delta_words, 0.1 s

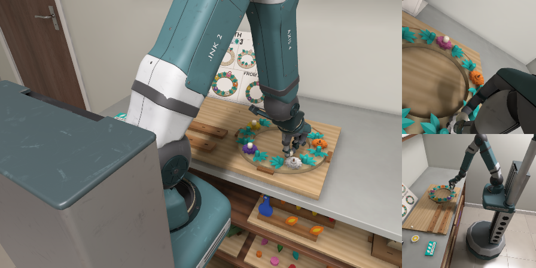R 244 516 669, -5 100 7, 82 0 58, 4, tips 15 33 124, 16 59 126, 7 44 64. Base. Camera 595, -2 56 83, 100 3 0

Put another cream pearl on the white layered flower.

R right 9 near 8 cw 1 close 3t501507498i501493498m500500500 B500500500
